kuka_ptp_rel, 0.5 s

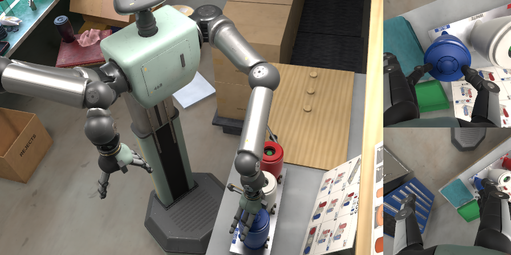R joints -2 134 23 125 -74 45 51, 383 -352 1367, -1 0 -100, 0 100 0, 126, tips 0 -75 145, 23 74 147, 0 74 147, -23 74 147. L joints 90 -5 -115 60 -68 13 80, 584 -34 1022, 0 0 -100, -23 97 0, 58, tips 0 38 145, 23 -99 132, 0 -37 146, -23 -102 130. Torso joints 926. Base. Camera 1053 -482 2300, -56 32 -76, 62 78 -12

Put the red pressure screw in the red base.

R: PTP_REL {A1 0.03, A2 0.04, A3 0.11, A4 0.09, A5 0.01, A6 0.05, A7 0.15}
L: PTP_REL {A1 2.97, A2 6.25, A3 3.28, A4 12.79, A5 -2.09, A6 -3.14, A7 3.23}
L: GRIP(58.3)
